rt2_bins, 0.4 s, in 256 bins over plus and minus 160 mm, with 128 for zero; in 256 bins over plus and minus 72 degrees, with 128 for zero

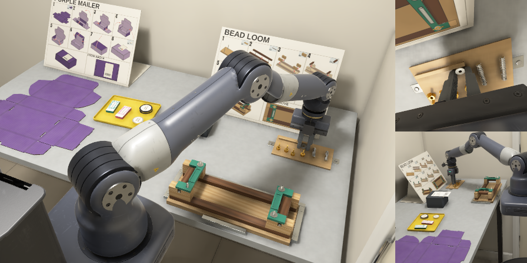R 623 -340 20, -1 0 -100, 0 -100 0, 17. Base. Camera -317 -341 789, 72 28 -64, 38 -92 2

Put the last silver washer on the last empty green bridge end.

0 128 128 143 128 131 128 255 128 128 128
